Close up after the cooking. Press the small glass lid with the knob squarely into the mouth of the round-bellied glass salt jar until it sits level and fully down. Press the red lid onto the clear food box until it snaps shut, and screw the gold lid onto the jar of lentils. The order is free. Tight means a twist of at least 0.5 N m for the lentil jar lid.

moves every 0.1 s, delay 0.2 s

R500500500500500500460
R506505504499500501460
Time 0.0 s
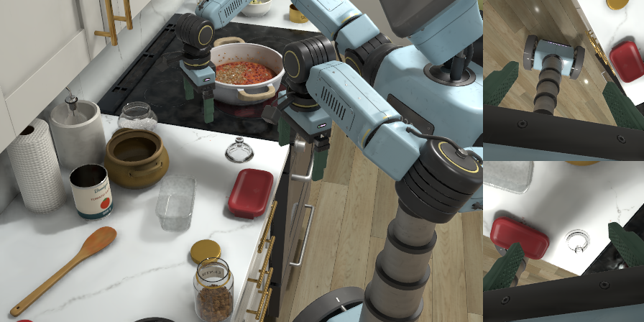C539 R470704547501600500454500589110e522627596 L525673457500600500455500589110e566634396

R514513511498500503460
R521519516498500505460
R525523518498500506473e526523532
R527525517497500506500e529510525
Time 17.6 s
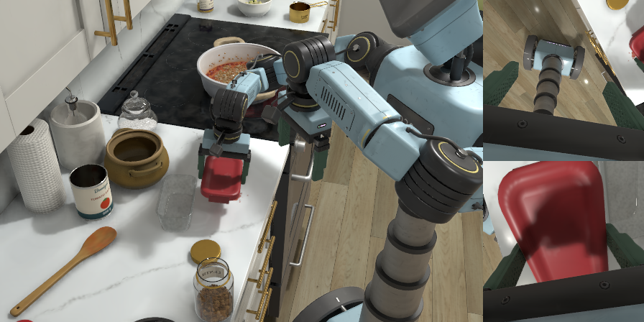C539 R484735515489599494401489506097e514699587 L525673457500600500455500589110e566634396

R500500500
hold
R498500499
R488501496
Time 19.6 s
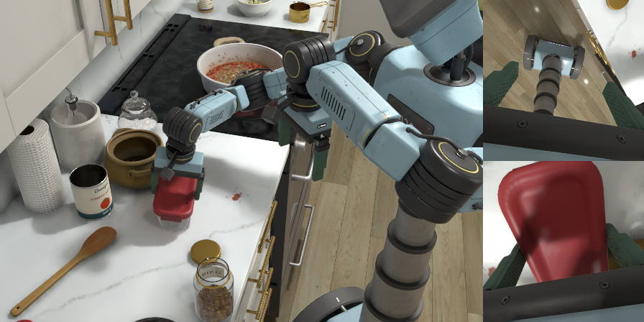C539 R456740506487599504401487504097e504700565 L525673457500600500455500589110e566634396

R500509500498500494500
hold
hold
R500503500
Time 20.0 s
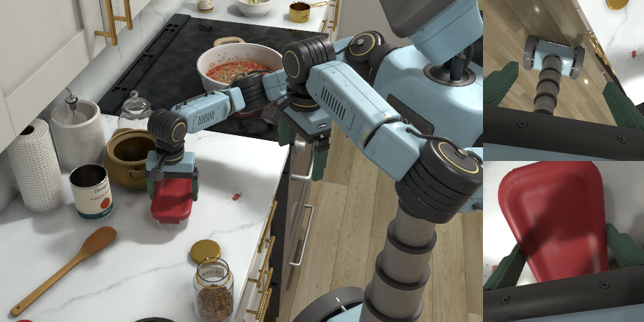C539 R455743506500600500400500504097e503700562 L525673457500600500455500589110e566634396

hold
R500504500
R500509500
R500514500
R500518501
R500521501
R500516501
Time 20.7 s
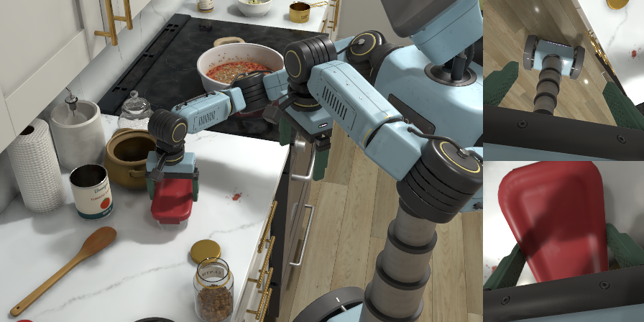C539 R455744506499600499400499504098e503700562 L525673457500600500455500589110e566634396

hold
R500506501
R500500501
R501494501
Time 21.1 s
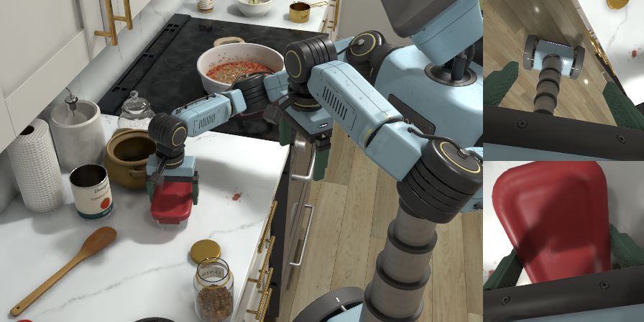C539 R455746506500600499400500504097e504701562 L525673457500600500455500589110e566634396

R501490501
R500491499
hold
R500499500
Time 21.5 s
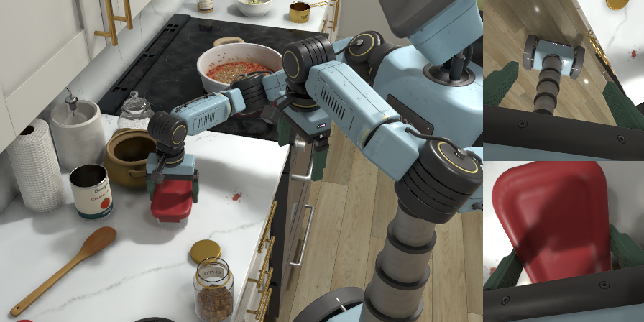C539 R455745506500600500400500504097e503700562 L524673457500600500455500589110e566634396

hold
R500499500500500500513
R500500500
R500500500
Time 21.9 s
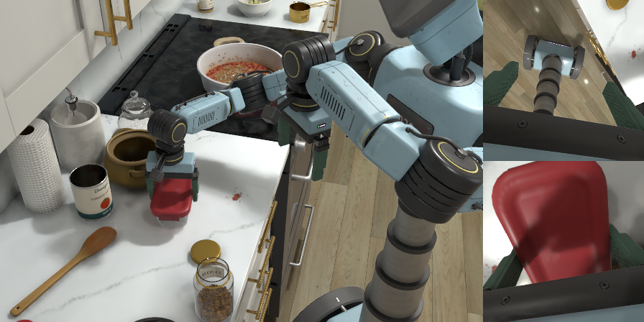C539 R455744506500600500400500504097e503700562 L524673457500600500455500589110e566634396

hold
hold
hold
R500487500 L495509495500504506500
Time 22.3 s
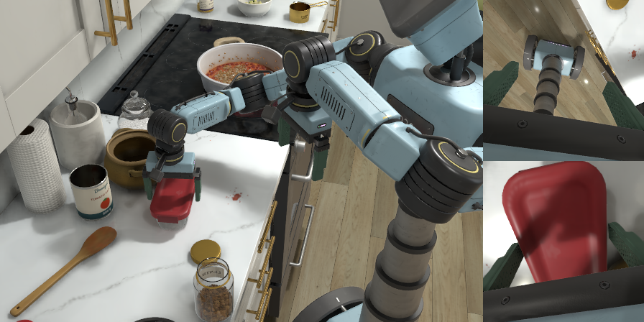C539 R455744506500600500400500504110e503700562 L524673457500600500455500589110e566634396

R501475499500499500500 L489519490500508511500
R503474494500496500500 L487523486501509514500
R506481489500493500500e493487497 L487523486501510514500
R510489483500488500500e493487496 L487523487501510515500
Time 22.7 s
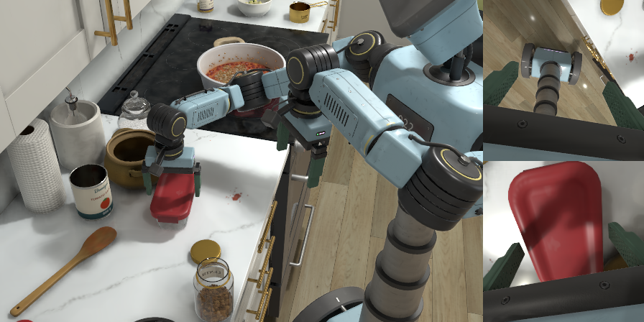C539 R455738506500600500400500504110e502698562 L522677455492600500460497592110e567636393

R512495480500484500500e495492493 L487523487500510515500
R514499476500483499500e496494490 L487524487500510515500
R515500475500483500500e495493488 L487523487501510515500
R515503474500483500500e497497487 L487523487501510514500
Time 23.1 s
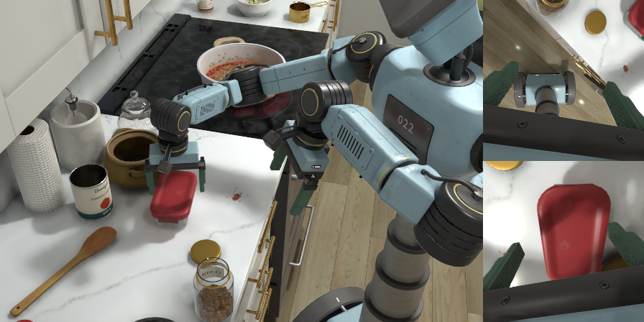C539 R458733501500600500400500490110e500694560 L517686450473596504474489596110e572644384

R515505475500484500500 L487522487500510514500
R513507477500484499500 L487522488500510515500
R511507481500483500500 L488522488501510515500
R511508482499483500500 L488523488501510515500
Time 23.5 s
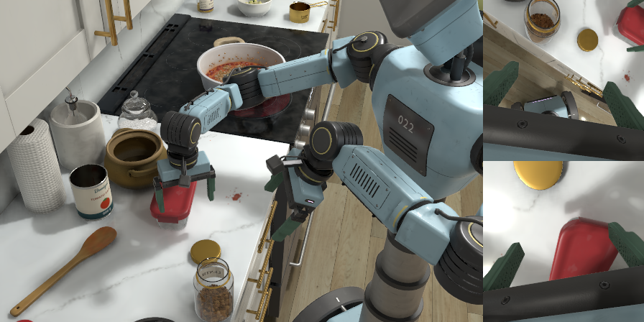C539 R465734488500600500407500462110e498692554 L511697444452587511494484599110e579654375

R511508481499483500500 L488523487501510515500
R511510481500483500500 L488522488500510514500
R512511480500483500500 L488522487500509514500
R511511481500484500500 L488521488501509515500
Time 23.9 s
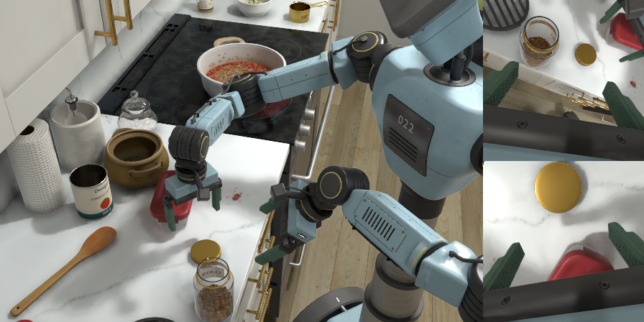C539 R470737481500600499418500443110e498694549 L506706439438576520511483598110e588665368

R510510483500486500500 L489521488501510515500
R506505490500491500500 L490520489501509514500
R502502497 L492517491501508512500
L496510495500505507500
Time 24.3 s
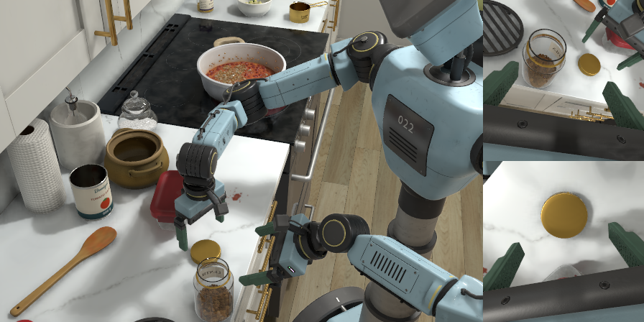C539 R475742472500600500437500423110e499695542 L500716434426558532531487594110e596676365

L499503498
hold
R500500500
R500502500500500500481
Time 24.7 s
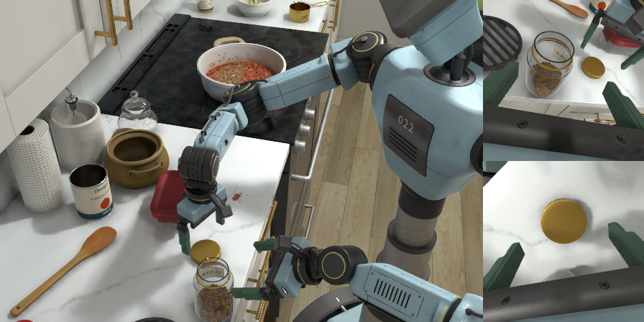C539 R475742471500600500439500421110e499696542 L498721431422549539540491591110e599680365

R501510498
R502519497500501500500
R502521498
R501518498
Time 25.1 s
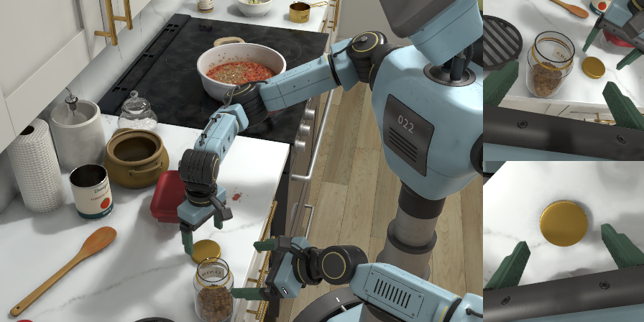C539 R476745471500600500439500421091e499696542 L498721431422550539539491591110e599680365

R500516499
R500515500
R500509501
hold
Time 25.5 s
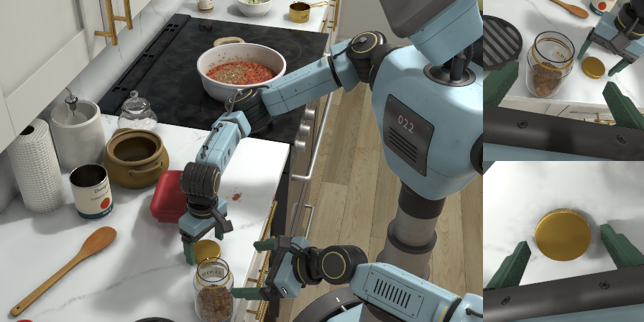C539 R476753470500600500438500421091e501700541 L498721431422550539539491591110e599680365

R500500500
hold
R500500500500500500475
hold
hold
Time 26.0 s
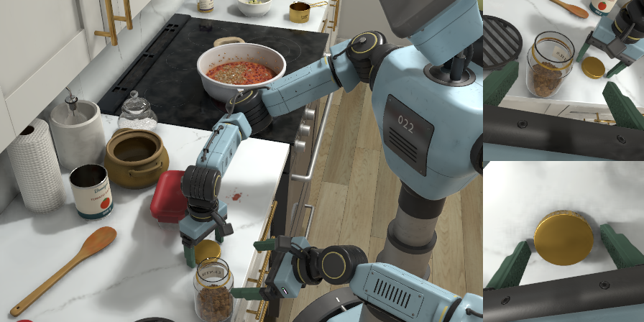C539 R476754470500600500438500421089e501701541 L498721431422550539539491591110e599680365

hold
hold
R500500500500500500494
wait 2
R500487499500494500500 L496506497500503504500
R501474498500488500500 L493513493501506508500
R501467494500485500500 L492517491501507510500
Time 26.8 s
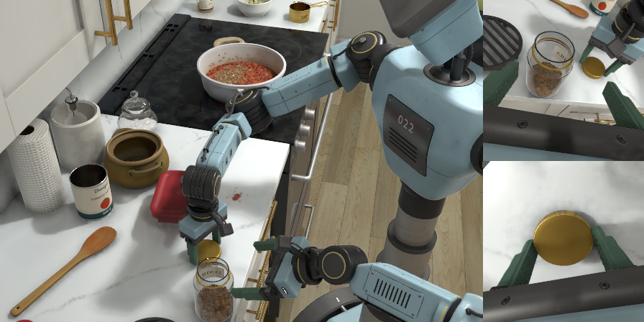C539 R476754470500600500438500421071e501701541 L498721431422550539539490591110e599680365

R502466491500483500500 L493516491500507511500
R502465490500482500500 L494515492500507511500
R502465489500483500500 L494513493500506509500
R502466488500483500500 L496508496500504505500
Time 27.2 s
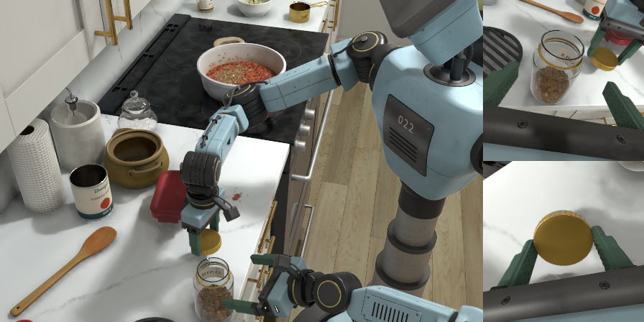C539 R477742468500600500456500410071e499695539 L495727428420538547549496587110e601685365

R503469487500483499500
R503473487501483500500e496478487
R503477484500483500500e496475487
R503480479500483500500e499479481
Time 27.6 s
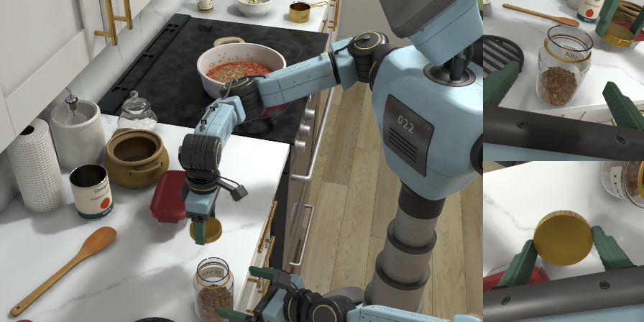C539 R477729464500600500478500402071e497687534 L493731426420531552554500584110e600687366

R504484473500484500500e503485473
R506490468500484500500e506487469
R506497466500483500500
R506499464500483500500
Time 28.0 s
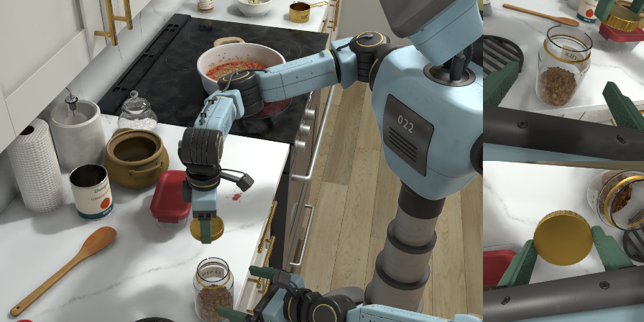C539 R479719456500600500504500400071e496678525 L493731426420531552554500584110e600687366

R506500465500484500500
R506500468499485501500
R505501474499488501500
R502500486500493500500
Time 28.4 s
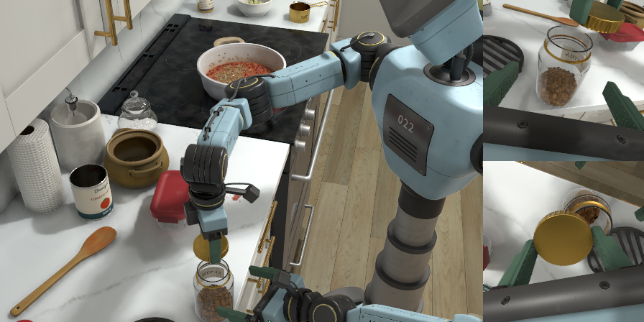C539 R481717441501600501529501404071e501674510 L493731426420531551554500584110e600687366

hold
L500500500
hold
R501501500499500501500 L499500500
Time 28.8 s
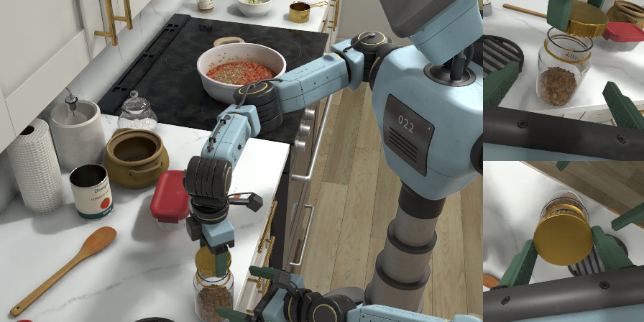C539 R483717432500600501543501410071e505672502 L493731426420531552554500584110e600687366

R502506500497500506500 L494502504
R503511501494500511500 L488505508
R502511501495500509500 L485506510
R500509500497500505500 L485506510
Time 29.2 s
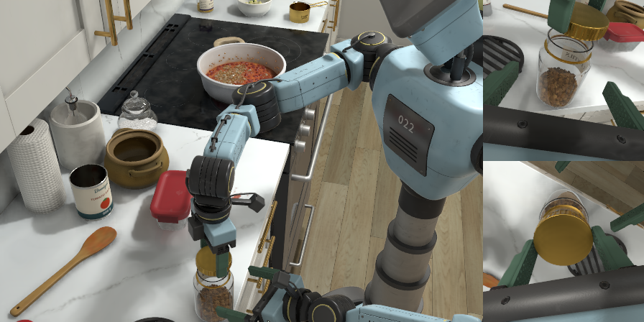C539 R483718432496600499543500410071e504673504 L492731427420531552554500584110e599687367

R497505497 L485506509501500500500
R495503497501500499500 L485506509
R495503498503500493500 L485505510
R497504499505500489500 L487505509
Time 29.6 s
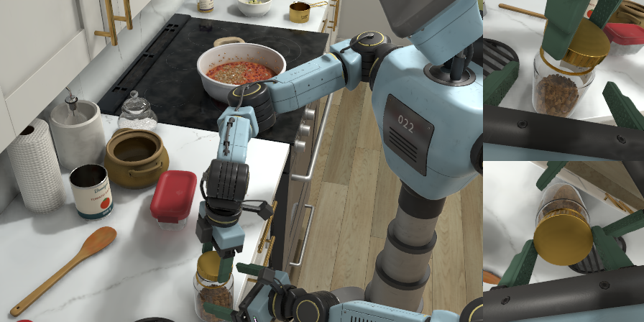C539 R483722432487599493543499410071e502677509 L485733431420531552554500584110e592690371

R501506500504500491500 L492503505
R503507500502500496500
R502505501
R501503501
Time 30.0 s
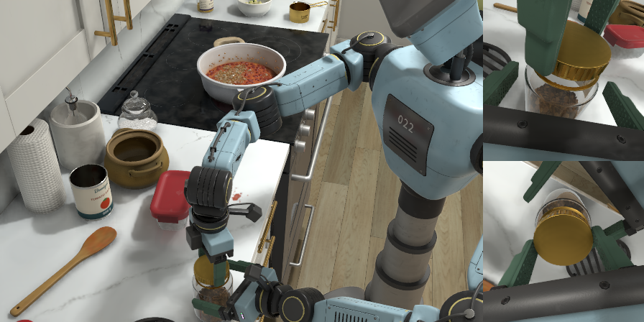C539 R482724431499600499543499410071e505676503 L480735434420531552555499584110e587692375

hold
hold
R500503501500500500490 L500500500500500501460
L500500500500500501460
L500500500500500500460
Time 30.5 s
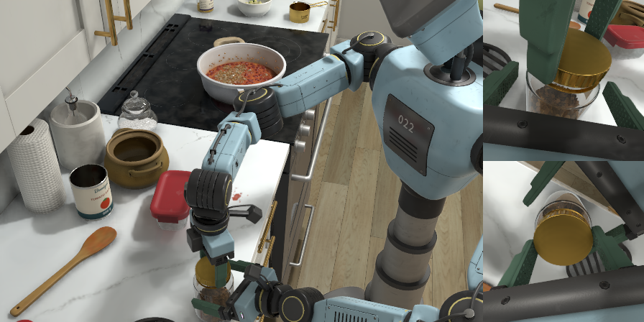C539 R483725431500600500543500410071e506676502 L480735434420531552554499584110e587692375

hold
hold
L499500500500500500460
L499500500500500500460
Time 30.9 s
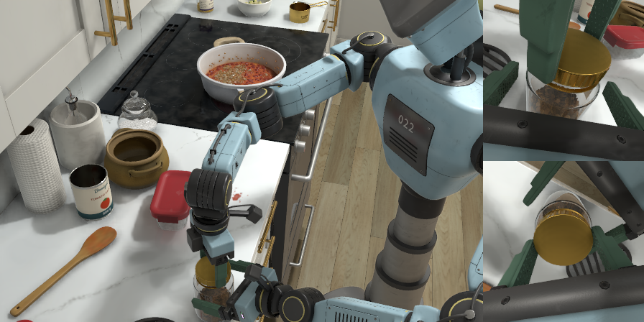C539 R483725431500600500543500410070e505676503 L480735434420530552554500584110e587692375

R500503500 L500500500500500500460
R500503500500502500500 L500500500500500500490
R500503500500514500500 L500500500500500500490
R500503500500527500500 L500500500500500500490
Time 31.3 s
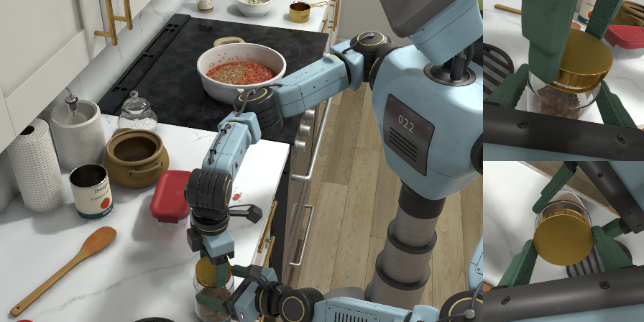C539 R483725431500600500543500410070e505676503 L480735434420530552554500584082e587692375

R500503500500540500500
R500503500500549500500
R500503500500553500500e501503500
R500503500500553500500
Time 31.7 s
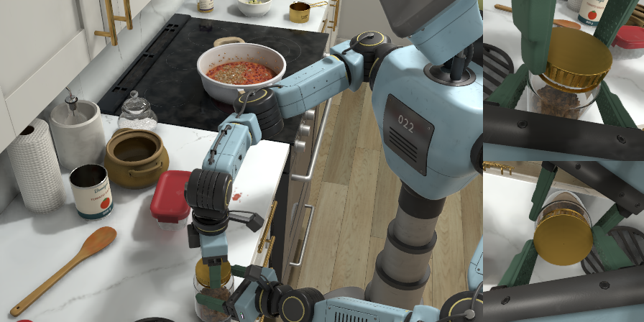C539 R483725431500600500508500400070e506677502 L480735434420530552554500584082e587692375

R500504500500553500500
R500504499500554500500
R500504499499553500500
R500504499499553500500
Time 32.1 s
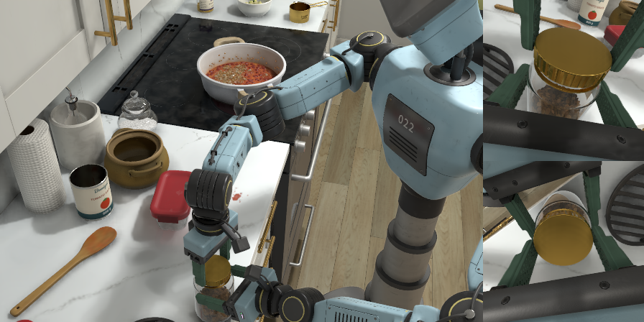C539 R483725431500600500435500424070e506678502 L480735434420530552554500584082e587692375

R500504500500553500500e501504500
R500504500500553500500e500502500
R500504500500554500500e501505499
R500504500500554500500
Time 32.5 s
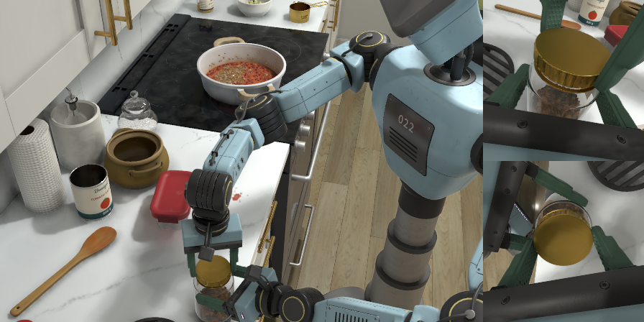C539 R483725431500600500400500492070e507680501 L480735434420530552554500584082e587692375

R499504500500553500500
R499504500500553500500
R499504500500553500500
R499504500500553500500
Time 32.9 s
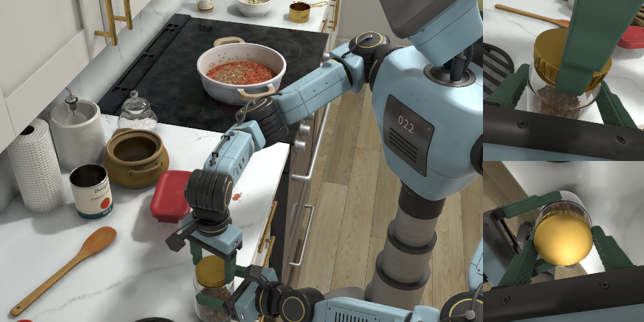C539 R483725431500600500424500565070e508682501 L480735434420530552554500584082e587692374

R499504500500554500500
R499505500500554500500
R499505500500553500500e503505499
R499505500500552500500e503505499
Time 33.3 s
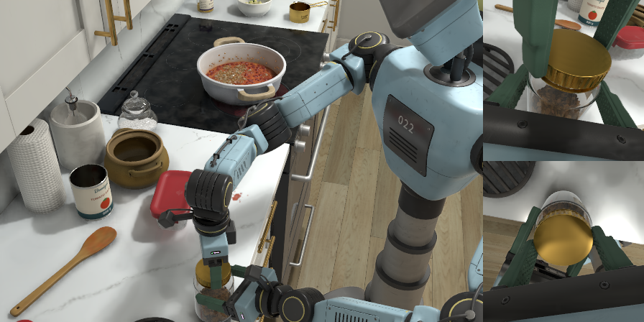C539 R483725431500600500493500600070e509685500 L480735434420530552554500584082e587692374

R500505501500548500500e502507499
R500505501500541500500
R500505500500532500500
R499505500501524500500
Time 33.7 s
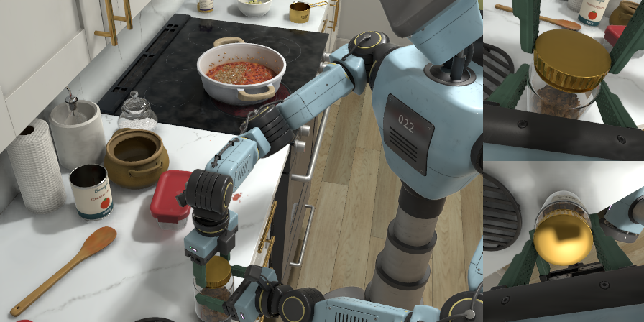C539 R483725431500600499563500578070e511686499 L480735434420530552554500584082e587692375

R500505500500518500500
R500505500500514500500
R500505500500512500500
R500505500500511500500
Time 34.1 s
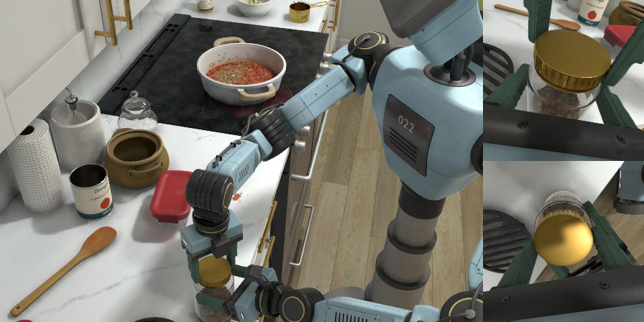C539 R483725431500600499587500549070e512688498 L480735434420530552554500584082e587692374

R499505500500511500500
R499505500500512500500
R499505501500510500500
R499505501500508500500
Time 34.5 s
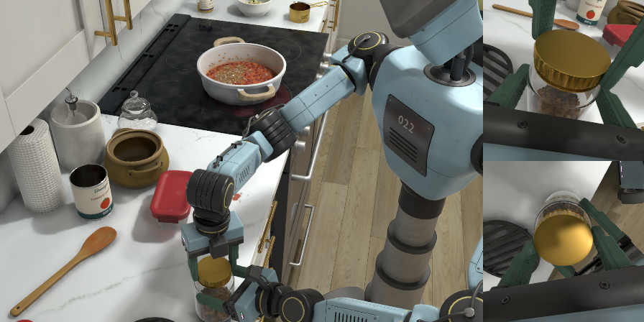C539 R483725431500600499593500537070e512688498 L481735434421530553556500583081e587691374

R499504501500507500500
R499504500500507500500
R500500500500499500500 L500500500500500500500
L499500500
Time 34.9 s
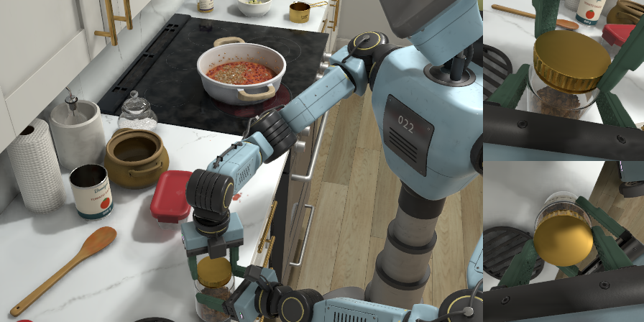C539 R483725431500600499596500529070e512689498 L480735435421530553556500583081e586691374

hold
hold
R500500499
R500500499500500500515 L500500499500500500522
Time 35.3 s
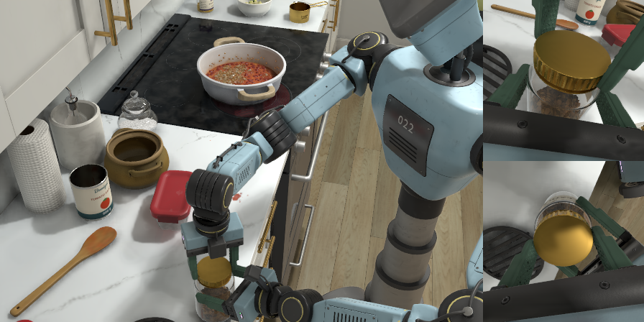C539 R483725431500600499595500530070e512689498 L480735435421530553556500583081e586691374

hold
hold
hold
hold
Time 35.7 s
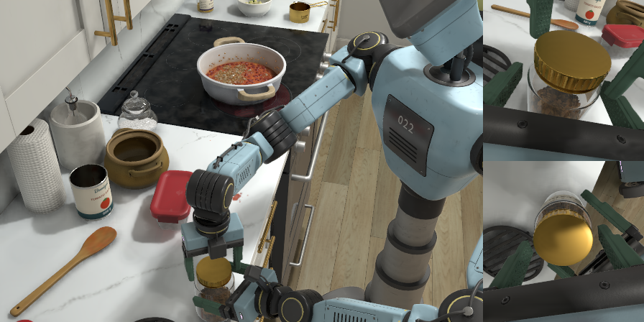C539 R483725431500600499595500530085e512689498 L480735434421530554556500583103e586690374

hold
R500487500 L509497494
R500473501 L519493488
R500461500 L528488481
R500457500 L533485479
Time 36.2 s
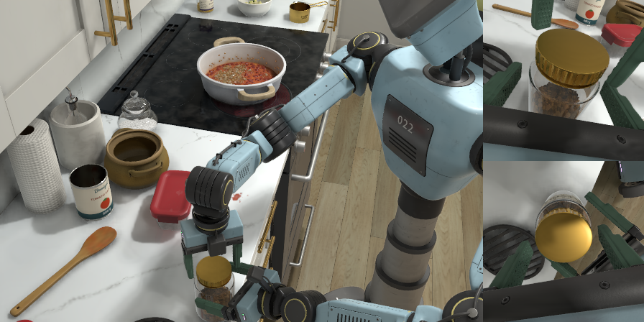C539 R483722431500600499595500530085e512688498 L483734433421531553556500583103e588690373

R500462500 L534482478
R500472500e496478498 L532481480
R500485500e496486502 L525482484
L517487489
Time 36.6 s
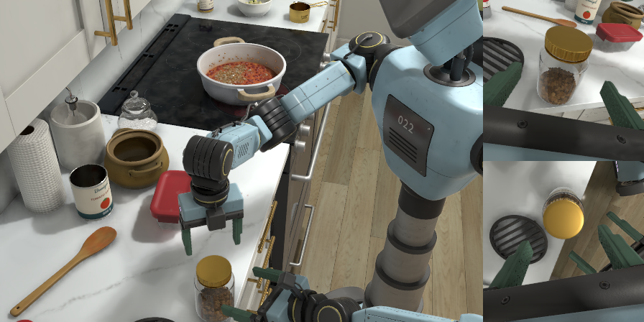C539 R483705431500600499595500530085e511679495 L497727423421530553556500583103e601684365

L508493495
hold
L500500500
hold
